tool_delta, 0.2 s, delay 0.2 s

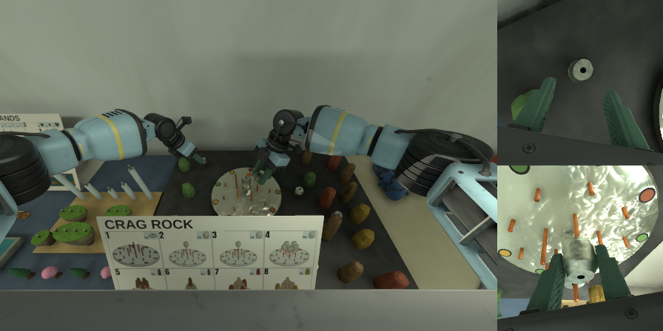R 36 462 393, -37 91 -19, 48 1 -88, 33. L -215 493 523, 25 91 32, 78 0 -63, 52. Base. Head 0 46. Camera 566, 0 72 70, 100 0 0

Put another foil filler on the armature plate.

R518501539500500500496 L506500534500500500492 B500500500
